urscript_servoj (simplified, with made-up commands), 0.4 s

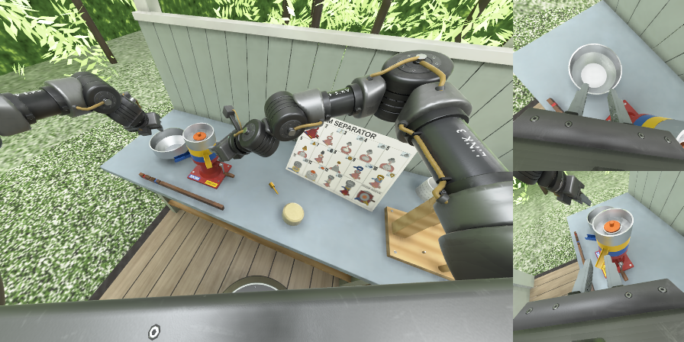R joints 98 11 -104 111 -32 -35 -57, 543 112 1059, 50 65 -57, 79 -61 0, 22. L joints 99 42 -111 81 -52 -19 -43, 724 395 998, 60 11 -79, 19 -98 1, 36. Torso joints 759. Base. Camera 126 -3 1449, 62 -3 -78, -4 -100 0
right: servoj([1.7099, 0.1991, -1.8166, 1.9329, -0.5564, -0.6024, -0.9923])
right: rq_move(203)
left: servoj([1.7312, 0.7413, -1.9340, 1.4213, -0.9021, -0.3393, -0.7443])
left: rq_move(171)
set_torso([0.759])
set_base([0.000, 0.000, 0.0000])

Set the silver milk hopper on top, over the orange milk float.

left: servoj([1.5606, 0.7018, -1.9523, 1.2433, -0.7864, -0.5215, -0.6243])
